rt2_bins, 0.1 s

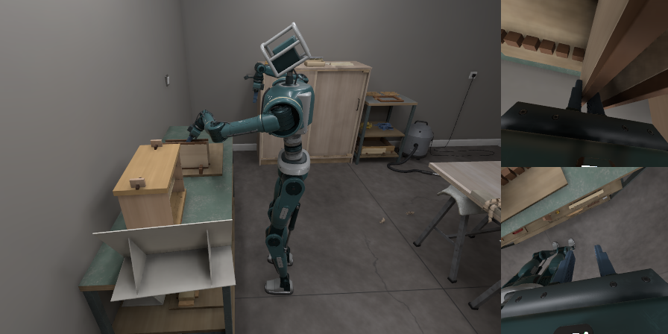R 246 -429 333, 15 0 -99, 0 -100 0, 38. L 608 -33 169, 61 12 -78, -20 98 0, 10. Base. Camera 43 1391 840, 11 -87 -49, -99 -13 0

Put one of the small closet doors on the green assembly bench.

0 128 128 128 128 128 128 167 128 128 136 128 128 128 255 128 128 128
